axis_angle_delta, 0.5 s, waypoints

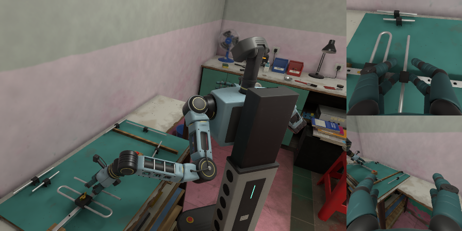R 384 -80 279, 19 98 -7, 98 -18 12, 112, tips 19 -66 131, 19 66 131, -19 66 131, -19 -66 131. L -34 684 89, 42 54 -73, 78 -62 -1, 27, tips 19 22 131, 19 -21 131, -19 -16 131, -19 16 131. Base. Camera -793 677 804, 82 -32 -47, -32 -94 9

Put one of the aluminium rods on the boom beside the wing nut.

right position: 0.0 0.0 0.0
left position: 0.0 0.0 0.0; gripper: 3.1; thumb: 0.0 0.2 0.0; index: 0.0 -0.3 0.0; middle: 0.0 -0.7 0.0; ring: 0.0 0.7 0.0
base: 0.0 0.0 0.0
